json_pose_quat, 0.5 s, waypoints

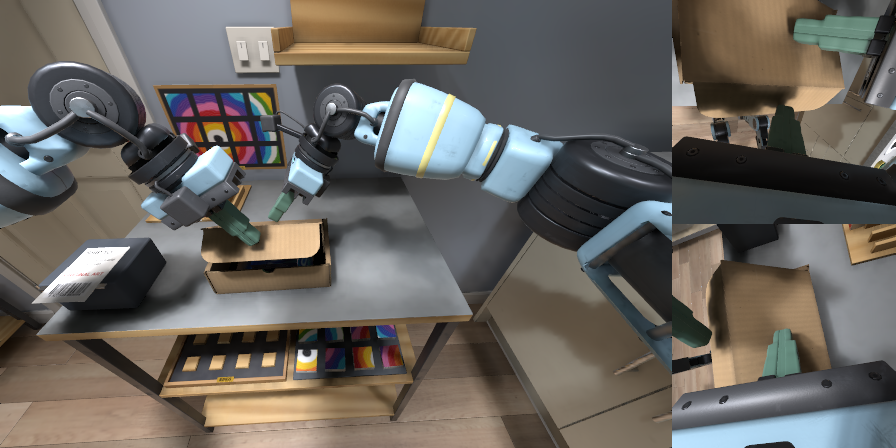R 606 42 923, -2 59 -80, 99 -7 -8, 0. L 518 73 951, 0 -50 -87, -9 -86 49, 0. Base. Camera 235 -13 1194, 76 -12 -64, -15 -99 0
{"right": {"position": [0.606, 0.042, 0.923], "rotation": [0.239, -0.703, -0.638, -0.202], "gripper": 0.000}, "left": {"position": [0.518, 0.073, 0.951], "rotation": [0.256, 0.966, -0.044, 0.011], "gripper": 0.000}, "base": [0.000, 0.000, 0.000]}

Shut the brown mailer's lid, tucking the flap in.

{"right": {"position": [0.606, 0.042, 0.922], "rotation": [0.242, -0.701, -0.640, -0.199]}, "left": {"position": [0.508, 0.073, 0.925], "rotation": [0.255, 0.965, -0.054, 0.037], "gripper": 0.001}}
